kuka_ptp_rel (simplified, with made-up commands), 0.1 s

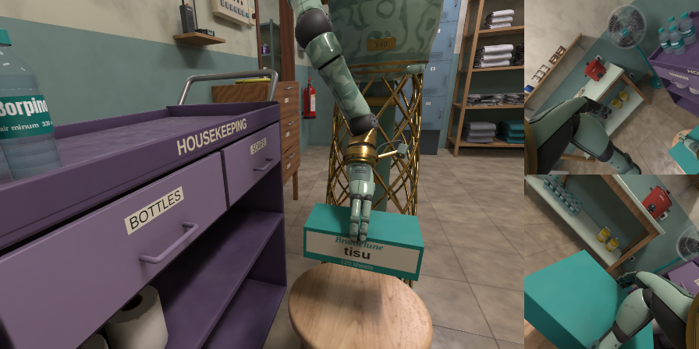R joints 61 -12 27 65 28 52 -37, 355 -16 645, 0 0 -100, 100 -5 0, 81, tips 12 -21 98, 18 97 99, 4 97 101. L joints 153 26 71 113 109 75 -99, 349 54 1140, 0 0 -100, -100 0 0, 81, tips 13 10 103, 18 -89 104, 3 -89 105. Torso joints 696. Camera 850 -16 914, -88 -36 -32, -36 93 -6

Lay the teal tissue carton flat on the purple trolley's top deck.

R: PTP_REL {A1 5.16, A2 1.38, A3 0.95, A4 7.36, A5 0.58, A6 2.11, A7 0.97}
